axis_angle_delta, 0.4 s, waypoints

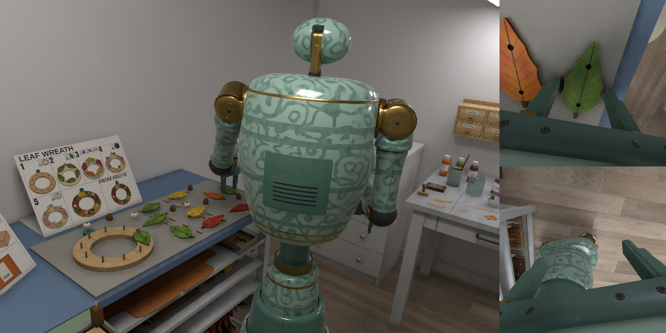R 362 -196 789, 0 0 -100, 0 -100 0, 110. L 474 374 823, 0 0 -100, 90 -43 0, 65. Base. Camera -1131 -106 1530, 92 22 -33, 25 -97 6

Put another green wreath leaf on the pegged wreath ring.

left position: 0.0 0.0 -0.2; rotation: -0.73 -0.67 -0.12 0.2
base: 0.0 0.0 0.0
